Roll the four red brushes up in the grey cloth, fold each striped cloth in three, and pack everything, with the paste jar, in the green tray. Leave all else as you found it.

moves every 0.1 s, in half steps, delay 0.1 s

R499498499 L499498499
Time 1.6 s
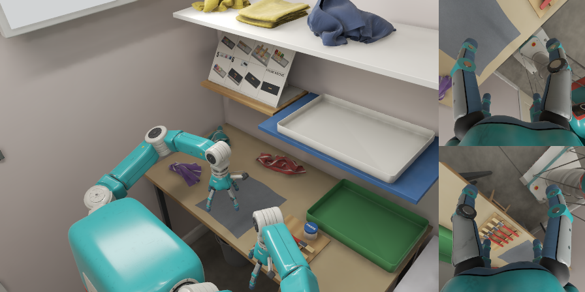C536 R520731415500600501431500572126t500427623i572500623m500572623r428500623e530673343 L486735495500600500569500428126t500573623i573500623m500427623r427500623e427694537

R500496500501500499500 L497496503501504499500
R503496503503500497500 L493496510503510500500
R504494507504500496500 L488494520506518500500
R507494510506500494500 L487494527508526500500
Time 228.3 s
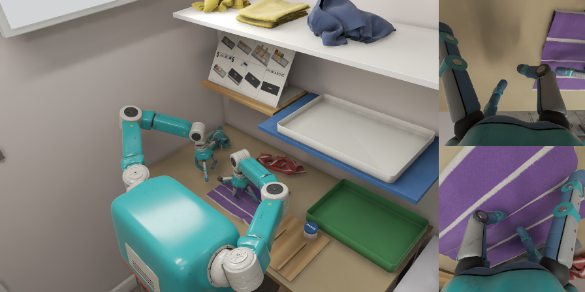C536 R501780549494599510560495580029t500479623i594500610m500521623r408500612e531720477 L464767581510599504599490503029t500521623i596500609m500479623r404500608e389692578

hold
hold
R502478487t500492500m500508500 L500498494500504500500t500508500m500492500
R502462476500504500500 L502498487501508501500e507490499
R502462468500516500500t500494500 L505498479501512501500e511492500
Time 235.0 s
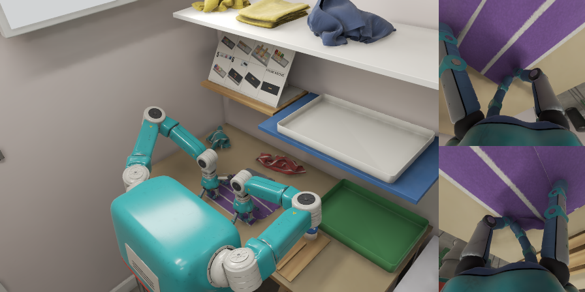C536 R504782511500600500569500428000t500493621i581500620m500505619r415500617e555718461 L470782547500600500569500428000t500508622i596500609m500495622r405500609e413697581

R501500499 L499498499t500485491i495500504m500521485r505500504
R503494500 L499492501i495500504m500517487r505500504
R503488500 L501486501t500501502i504500497m500497503r496500497
R501490501t500513492 L501488501t500499502m500499504
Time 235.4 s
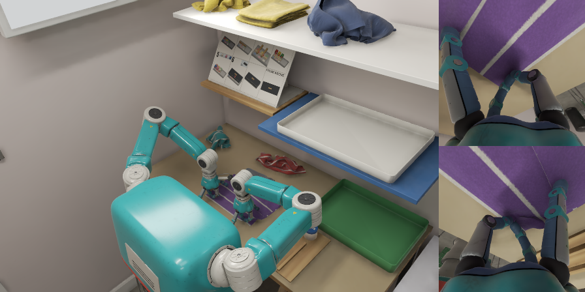C536 R505781511500600500569500427000t500493621i581500620m500505619r415500617e555718461 L470781547500600500569500428000t500507622i591500612m500498620r409500613e413696580

Lt500498501m500501504
Lt500495500m500505502
Lt500495498m500508497
Lt500494497i498500502m500507495r503500502
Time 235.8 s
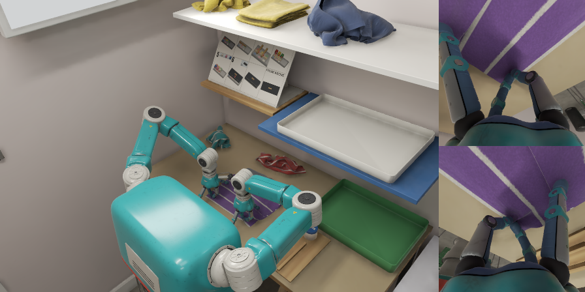C536 R505780511500600500569500427000t500494621i582500620m500505619r415500617e555717461 L470780547500600500569500428000t500507624i596500609m500497626r404500609e412696580

Lt500495497i497500502m500504495
Rm500484490 Li497500502m500505495r504500503
Lt500495497i498500502r503500503
Li495500504r503500503
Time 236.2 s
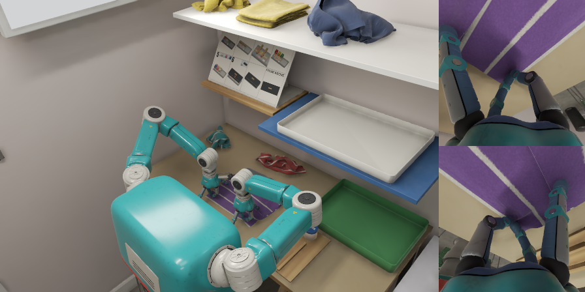C536 R505780511500600500569500427000t500494621i582500620m500504619r415500617e555717461 L470780547500600500569500428000t500506623i593500611m500496624r408500612e412696580

Rm500484489 Lr505500503
Rt500513492 Li497500502r501500501
L499496499t500501499i501500500m500501498r499500499
R500496500 L500496497t500514501i504500497m500487501r495500496
